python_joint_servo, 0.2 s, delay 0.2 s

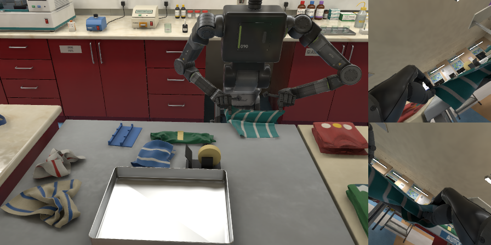R joints -32 23 -34 116 48 46 -51, 294 -114 820, 92 9 -38, 37 4 93, 0, tips 19 38 125, 19 51 126, 6 44 65, -10 41 58, -22 42 52. L joints 35 50 -113 122 -91 -89 115, 308 119 844, 89 -26 -38, -37 10 -92, 0, tips 17 -40 124, 17 -54 124, 7 -45 63, -10 -43 56, -22 -42 51. Torso joints 276. Base. Camera 1579 -262 1520, -86 -4 -51, -5 100 0
right.servo_j([-0.559, 0.399, -0.599, 2.020, 0.835, 0.811, -0.898])
right.gripper.move(0.000)
right.move_thumb(0.019, 0.038, 0.125)
right.move_index(0.019, 0.051, 0.126)
right.move_middle(0.006, 0.044, 0.065)
right.move_ring(-0.010, 0.041, 0.058)
right.move_little(-0.022, 0.042, 0.052)
left.servo_j([0.612, 0.870, -1.968, 2.124, -1.588, -1.560, 1.999])
left.gripper.move(0.000)
left.move_thumb(0.017, -0.040, 0.124)
left.move_index(0.017, -0.054, 0.124)
left.move_middle(0.007, -0.045, 0.063)
left.move_ring(-0.010, -0.043, 0.056)
left.move_little(-0.022, -0.042, 0.051)
torso.move(0.276)
base.move(0.000, 0.000, 0.000)

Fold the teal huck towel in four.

right.servo_j([-0.521, 0.295, -0.501, 2.123, 0.999, 0.574, -1.074])
right.move_thumb(0.017, 0.055, 0.119)
right.move_index(0.019, 0.036, 0.120)
right.move_middle(0.006, 0.045, 0.063)
right.move_ring(-0.010, 0.044, 0.056)
right.move_little(-0.022, 0.042, 0.051)
left.servo_j([0.683, 0.893, -1.881, 2.270, -1.368, -1.503, 1.864])
left.move_thumb(0.017, -0.051, 0.120)
left.move_index(0.018, -0.044, 0.121)
left.move_ring(-0.010, -0.042, 0.056)
left.move_little(-0.021, -0.042, 0.051)
